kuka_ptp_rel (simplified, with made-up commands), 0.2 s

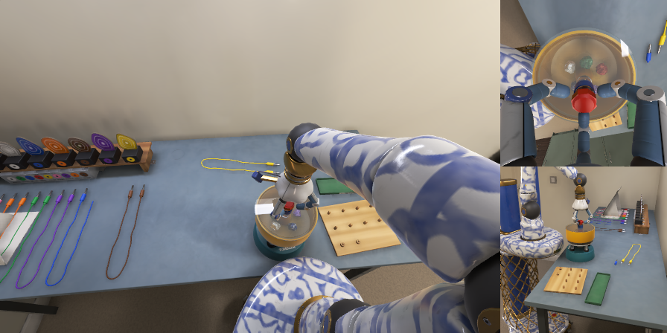R joints 1 -5 33 130 3 54 53, 305 164 221, 0 0 -100, 92 -40 0, 44, tips 0 -30 132, 26 15 133, -26 15 132. Torso joints 586. Base. Head 19 52. Camera 11 175 754, 58 20 -79, 32 -95 0

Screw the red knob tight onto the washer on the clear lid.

PTP_REL {A1 -1.80, A2 0.16, A3 -1.73, A4 0.04, A5 -0.15, A6 -0.11, A7 -23.88}
GRIP(44.3)
